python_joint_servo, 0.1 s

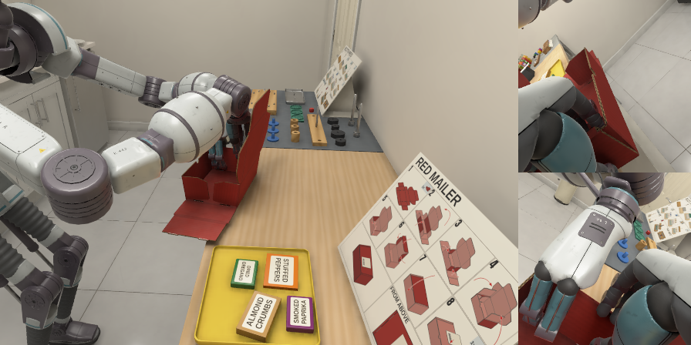R joints 94 27 -66 92 82 -64 -24, 755 81 956, 7 5 -100, 18 98 6, 29, tips 21 33 153, 30 82 154, 6 82 154. L joints 73 42 -45 100 92 -75 -61, 688 118 891, 13 -12 -98, 17 98 -9, 28, tips 20 -36 153, 30 -84 154, 5 -85 154. Torso joints 442. Base. Camera 847 -1011 1460, -3 88 -47, 100 4 3
right.servo_j([1.643, 0.468, -1.157, 1.598, 1.433, -1.119, -0.419])
right.gripper.move(0.029)
right.move_thumb(0.021, 0.033, 0.153)
right.move_index(0.030, 0.082, 0.154)
right.move_middle(0.006, 0.082, 0.154)
left.servo_j([1.272, 0.740, -0.793, 1.749, 1.614, -1.317, -1.060])
left.gripper.move(0.028)
left.move_thumb(0.020, -0.036, 0.153)
left.move_index(0.030, -0.084, 0.154)
left.move_middle(0.005, -0.085, 0.154)
torso.move(0.442)
base.move(0.000, 0.000, 0.000)

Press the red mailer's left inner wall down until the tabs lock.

right.servo_j([1.643, 0.463, -1.164, 1.590, 1.429, -1.124, -0.419])
right.gripper.move(0.032)
right.move_thumb(0.022, 0.032, 0.153)
right.move_index(0.030, 0.086, 0.155)
right.move_middle(0.006, 0.084, 0.156)
left.servo_j([1.273, 0.739, -0.793, 1.746, 1.615, -1.317, -1.062])
left.gripper.move(0.026)
left.move_thumb(0.021, -0.037, 0.152)
left.move_middle(0.005, -0.084, 0.154)
